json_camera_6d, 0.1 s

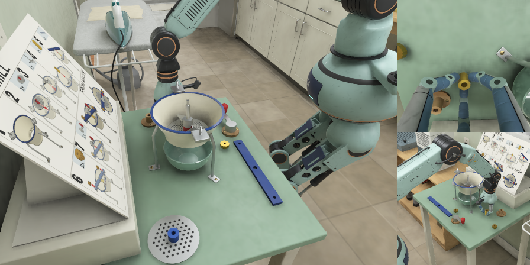R -85 -31 840, 2 82 57, -11 56 -82, 20, tips 0 -18 147, 16 9 146, -15 9 147. Camera 1263, 2 -78 -62
{"arm": {"position": [-0.085, -0.031, 0.840], "rotation": [0.994, 0.044, -0.104, -0.111, 0.564, -0.818], "gripper": 0.020, "thumb": [0.000, -0.018, 0.147], "index": [0.016, 0.009, 0.146], "middle": [-0.015, 0.009, 0.147]}}

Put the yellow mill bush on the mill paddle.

{"arm": {"position": [-0.085, -0.031, 0.840], "rotation": [0.994, 0.045, -0.104, -0.111, 0.564, -0.818], "gripper": 0.004, "thumb": [0.000, -0.014, 0.146], "index": [0.013, 0.008, 0.145], "middle": [-0.011, 0.006, 0.145]}}
